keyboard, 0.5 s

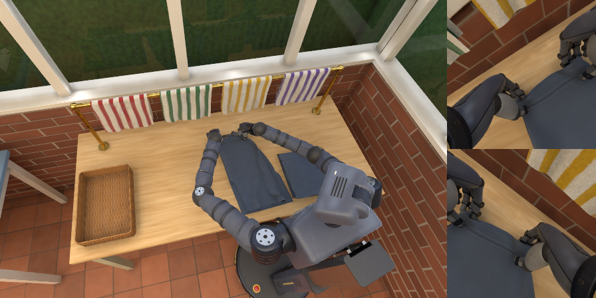R 148 1256 804, -12 99 -8, -34 4 94, 19, tips 14 28 124, 21 62 126, 4 63 126, -13 60 122, -28 61 109. L 12 1254 764, 15 99 0, 23 -4 -97, 12, tips 15 -31 126, 21 -57 126, 4 -59 126, -13 -59 122, -28 -61 109. Base. Camera 1273, 3 87 50, 100 -3 0

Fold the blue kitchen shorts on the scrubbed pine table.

R> d1 s2 x19 thumb 0 6 1 index 0 -8 0 middle 0 -6 -1 ring 0 -9 0 little 0 -10 0 L> s2 x12 thumb 0 3 0 index 0 6 0 middle 0 8 0 ring 0 9 0 little 0 6 0
